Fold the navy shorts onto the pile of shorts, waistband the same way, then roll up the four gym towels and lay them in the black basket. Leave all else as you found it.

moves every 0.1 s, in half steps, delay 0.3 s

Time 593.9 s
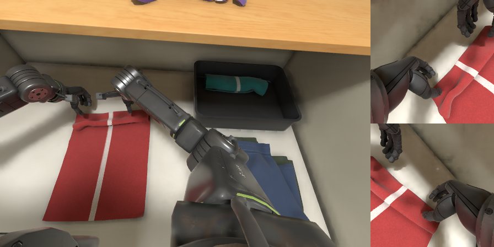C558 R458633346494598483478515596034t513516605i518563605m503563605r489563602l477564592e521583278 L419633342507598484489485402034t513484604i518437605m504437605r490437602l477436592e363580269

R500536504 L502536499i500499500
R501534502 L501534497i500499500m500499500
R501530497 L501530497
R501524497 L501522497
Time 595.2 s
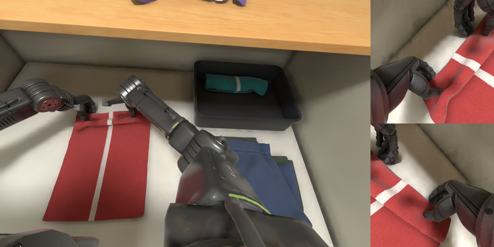C558 R458644348494598483478515596032t513517605i518562605m503562605r489562602l477564592e517584278 L419644342507598484489484402032t512483604i518439605m504438605r490438602l477437592e366582269

Rt500505500i500495500m500496500r500494500l500495500 Li500505500r500506500l500505500
Rt500506500i500495500m500496500r500494500l500495500 Lt500493499i500505500m500505500r500506500l500505500
Rt500506500i500495500m500496501r500494500l500495500 Lt500493499i500505500r500506500l500505500
Rt500507499i500494500m500496500r500494500l500495500 Li500505500m500505500r500506500l500505500
Rt500508499i500494500m500495500r500494500l500495500 Lt500494500i500505500m500505500r500506500l500505500
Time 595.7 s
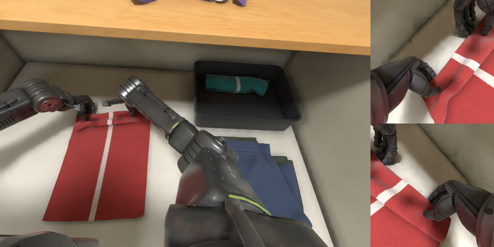C558 R458644348494598483478515596025t512519605i518557605m503558605r489556602l477559592e517584278 L420644342507598484489484402025t512481605i518443605m504443605r490443602l477441592e366582269

Rt500508499i500494500m500494500r500494500l500495500 L500502500t500494500i500505500m500505500r500506500l500505500
Rt500503499i500493499m500495500r500494499l501495500 Lt500497500i500506500m500505500r500506500l500505500
Ri500492499m500494499r500493499l501495500 Lt500498499i500506500m500505500r500506500l500505500
Rt500502499i500492499m500493499r500494499l500495500 Li500507500m500505500r500506499l500505500
